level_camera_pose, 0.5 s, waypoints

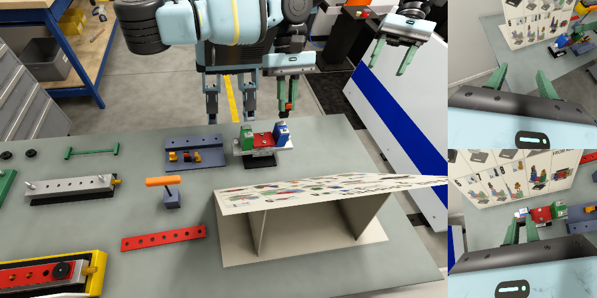R 165 375 391, 9 82 -57, -99 0 -15, 15. L 444 339 508, -35 63 -69, -89 1 46, 60. Base. Camera 566, 2 82 57, 100 -2 0
R541594348509582443401500485015 L611585377465563431411501546060 B500500500

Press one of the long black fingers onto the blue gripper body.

R541596346509581443401500485000
